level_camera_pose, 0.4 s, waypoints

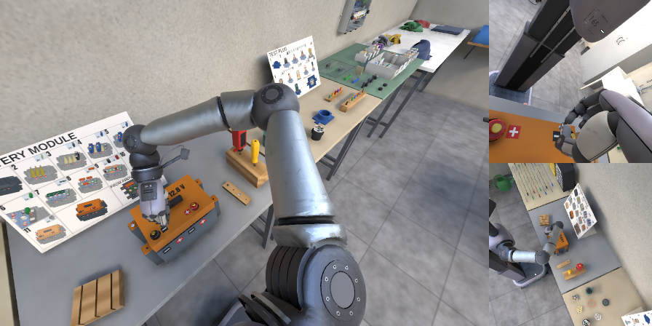R -197 460 222, 0 100 0, 17 0 -99, 0, tips 15 29 90, 16 46 92, 5 37 54, -8 35 49. Base. Head -48 49. Camera 644, 0 75 66, 100 0 0
R451615306500600500517500401000t500500500i500500500m500500500r500500500 B500500500 E500500

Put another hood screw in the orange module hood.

R434626292500600500555500416001t501504498i500496498 E501500
